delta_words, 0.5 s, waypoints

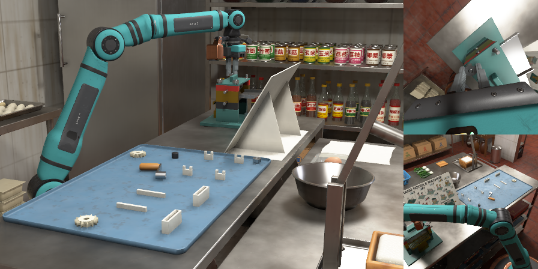R 127 307 2256, 0 100 0, 71 0 -70, 24. Base. Camera 495, 0 25 97, 100 0 0

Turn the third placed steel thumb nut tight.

R right 1 up 1 cw 4 open 10 B500500500
